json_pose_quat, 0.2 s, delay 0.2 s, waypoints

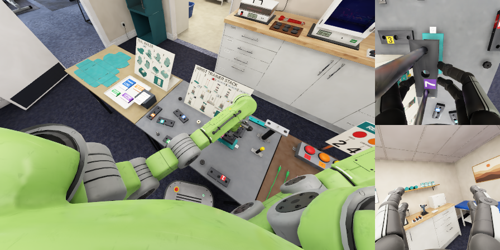R 422 -743 651, 40 -84 37, -84 -50 -21, 126, tips 18 -74 147, 18 74 147, -18 74 147, -18 -74 147. L 475 -159 153, 4 -2 -100, -90 43 -4, 43, tips 19 5 145, 18 -54 147, -18 -54 147, -18 5 146. Base. Camera 99 9 807, 49 10 -86, 19 -98 0
{"right": {"position": [0.422, -0.743, 0.651], "rotation": [0.357, 0.439, -0.353, 0.746], "gripper": 0.126, "thumb": [0.018, -0.074, 0.147], "index": [0.018, 0.074, 0.147], "middle": [-0.018, 0.074, 0.147], "ring": [-0.018, -0.074, 0.147]}, "left": {"position": [0.475, -0.159, 0.153], "rotation": [0.010, -0.532, 0.847, -0.019], "gripper": 0.043, "thumb": [0.019, 0.005, 0.145], "index": [0.018, -0.054, 0.147], "middle": [-0.018, -0.054, 0.147], "ring": [-0.018, 0.005, 0.146]}, "base": [0.000, 0.000, 0.000]}

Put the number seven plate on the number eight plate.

{"right": {"rotation": [0.356, 0.439, -0.352, 0.746]}, "left": {"position": [0.474, -0.159, 0.088], "rotation": [0.015, -0.534, 0.845, -0.017], "gripper": 0.029, "thumb": [0.019, -0.019, 0.130], "index": [0.018, -0.006, 0.138], "middle": [-0.018, -0.006, 0.138], "ring": [-0.018, -0.029, 0.122]}}
